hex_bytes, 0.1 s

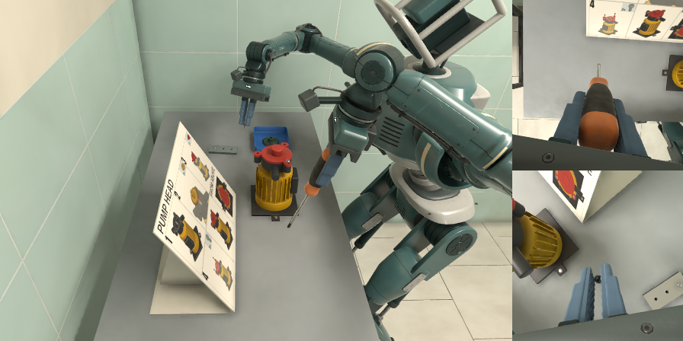R -19 612 1083, -18 91 -38, -90 0 43, 9. L 132 425 572, -27 96 3, 13 0 99, 29. Base. Camera 808, 2 59 80, 100 -3 0

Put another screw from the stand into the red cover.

8F47227FF81F80A79CFFC800800800800800800FFF800800800
